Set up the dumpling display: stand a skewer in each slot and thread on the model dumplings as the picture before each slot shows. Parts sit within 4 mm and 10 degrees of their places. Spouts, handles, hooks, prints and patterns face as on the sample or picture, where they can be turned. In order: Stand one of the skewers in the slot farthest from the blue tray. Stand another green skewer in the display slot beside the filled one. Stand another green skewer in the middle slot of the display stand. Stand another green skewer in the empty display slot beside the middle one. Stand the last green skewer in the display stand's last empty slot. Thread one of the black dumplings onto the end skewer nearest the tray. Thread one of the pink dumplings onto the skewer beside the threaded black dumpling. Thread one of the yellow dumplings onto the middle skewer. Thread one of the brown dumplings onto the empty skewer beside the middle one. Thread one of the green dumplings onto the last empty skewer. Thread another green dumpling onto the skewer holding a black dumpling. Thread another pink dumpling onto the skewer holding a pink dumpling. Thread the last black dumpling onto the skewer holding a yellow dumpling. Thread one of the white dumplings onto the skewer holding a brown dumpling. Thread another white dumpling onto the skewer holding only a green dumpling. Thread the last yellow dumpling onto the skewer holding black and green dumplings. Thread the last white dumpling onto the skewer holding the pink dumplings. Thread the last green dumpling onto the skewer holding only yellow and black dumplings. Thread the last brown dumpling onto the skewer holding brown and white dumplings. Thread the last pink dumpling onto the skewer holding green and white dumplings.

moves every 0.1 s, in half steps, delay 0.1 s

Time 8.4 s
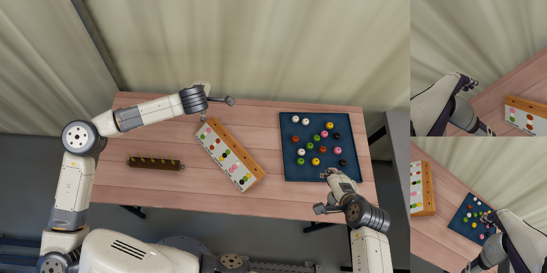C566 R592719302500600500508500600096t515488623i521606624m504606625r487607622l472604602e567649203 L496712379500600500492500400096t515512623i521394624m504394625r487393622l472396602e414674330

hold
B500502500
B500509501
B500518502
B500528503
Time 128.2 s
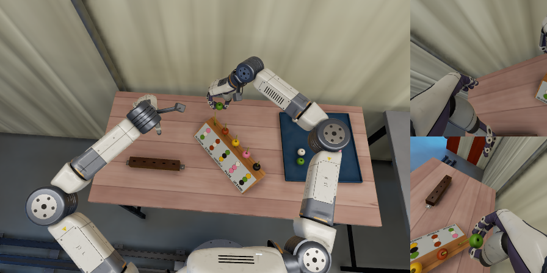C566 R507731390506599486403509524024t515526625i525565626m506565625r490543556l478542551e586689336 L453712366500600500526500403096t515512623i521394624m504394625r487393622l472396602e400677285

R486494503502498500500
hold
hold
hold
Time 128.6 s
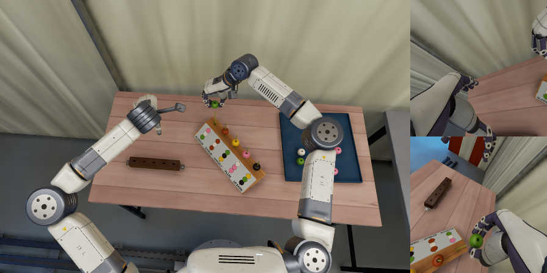C566 R506730391506599487403509523024t515526625i525565626m506565625r490543556l478542551e584688337 L454712366500600500526500403096t515512623i521394624m504394625r487393622l472396602e400677285

R502514496t500511497m500497499r500500499e508500499
R504526494e510502499
R504532494
R502530498
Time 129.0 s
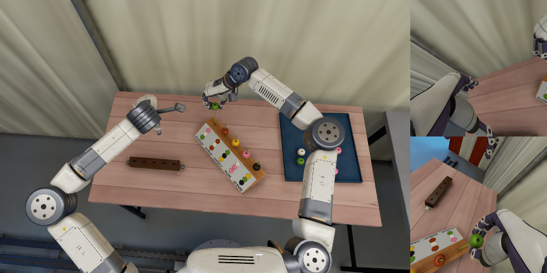C566 R506734390506599487403509523024t514526624i525564626m506566625r490543556l478542551e585689337 L453712366500600500526500403096t515512623i521394624m504394625r487393622l472396602e400677285

R500528498
R500528500
R500532500
R500538500
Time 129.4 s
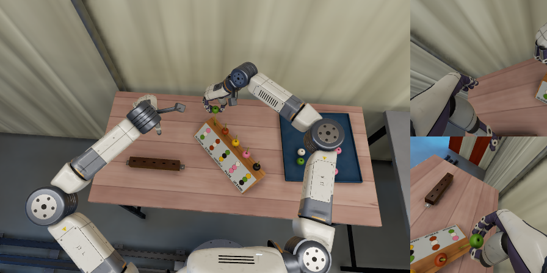C566 R506741390506599487403509523024t514526624i525564626m506566625r490543556l478542551e586692337 L453712366500600500526500403096t515512623i521394624m504394625r487393622l472396602e400677285

R500554500t503511498
R500570500
R502574500e498528504
R502568502
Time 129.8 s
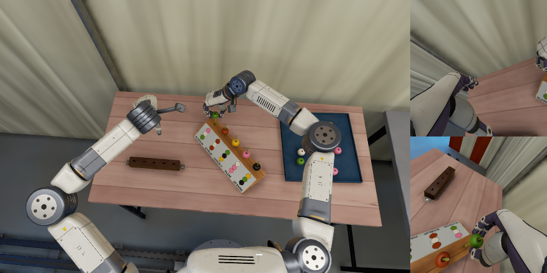C566 R506754390506599486403509523024t515526624i525565626m506566625r490543556l478542551e586698337 L453712366500600500526500403096t515512623i521394624m504394625r487393622l472396602e400677285

R500552502
R498534500
R500516500
hold
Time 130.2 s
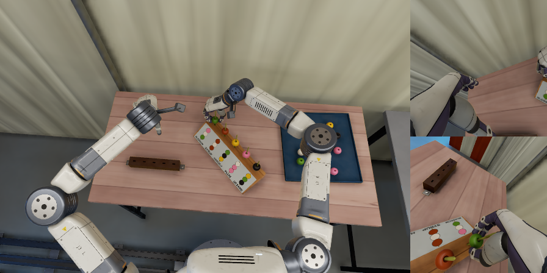C566 R506762390506599487403509523024t515526624i525565626m506566625r490543556l478542551e586702338 L453712366500600500526500403096t515512623i521394624m504394625r487393622l472396602e400677285

hold
R500500500500502500500t501508499i499494499m500497500
R500500500500504500500t500503500i500498500m500499500
R500500500500506500500t500499500i500501500m500501500
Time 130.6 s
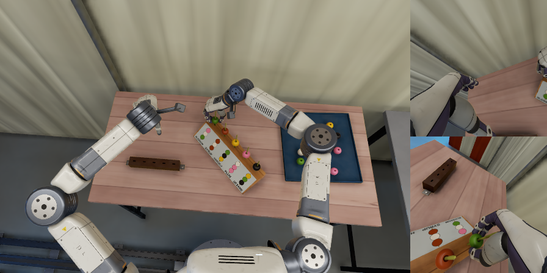C566 R506762390506599487403509524025t515525625i525565626m506566625r490543556l478542551e586702337 L453712366500600500526500403096t515512623i521394624m504394625r487393622l472396602e400677285

R500498500500506500500t500497500i500503500m500504500
R500486500500504500500t500495500i500505500m500506500
R502468502500506500500t500485499i499518499m500515500r500498504l501499504
R509456513500516500500t500489499i499515499m500512500r500499503l500499503
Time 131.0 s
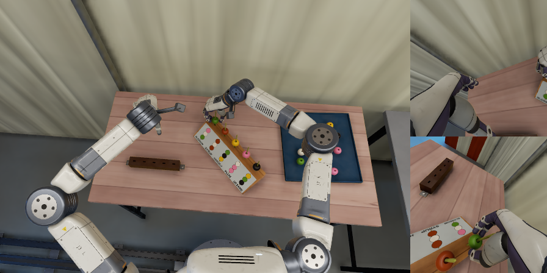C566 R506759390505599486404509528038t515519625i525572626m506573625r490543557l478541552e587700337 L453712366500600500526500403096t515512623i521394624m504394625r487393622l472396602e400677285

R520456525500526500500i499510499r500498507l501498506
R546470535500528500500r500500504l500499503e525476492
R574486539498528500500r500500504l500500503e539486487
R596502531498524500500r500500502l500500502e558494478
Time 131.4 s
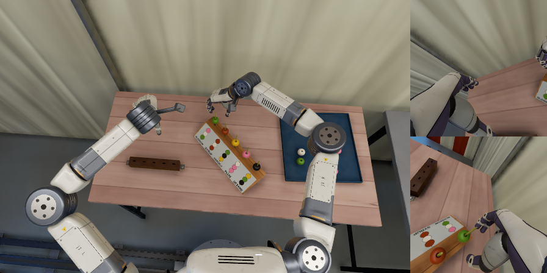C566 R515752396502599485412509546055t515512624i524582625m506581625r490541563l478540557e592696335 L453712366500600500526500403096t515512623i521394624m504394625r487393622l472396602e400677285

R605512517500520500500r500500502
R608516503500516500500r500500502
R609520495500512500500r500500502l501500501
R609522487500510500500r500499501
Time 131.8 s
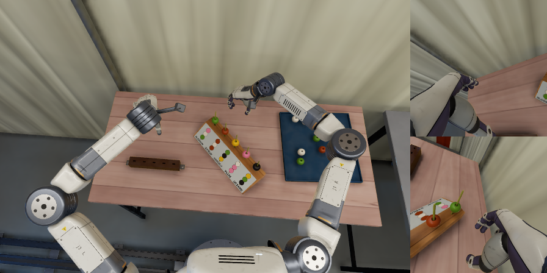C566 R537755398500599485418509557055t515512624i524582625m506581625r490541565l478539558e607698329 L453712366500600500526500403096t515512623i521394624m504394625r487393622l472396602e400677285

R609524483500508500500r500499501l501500501e571506453
R608522481500508500500
R606522479500508498500
R606522475500506500500
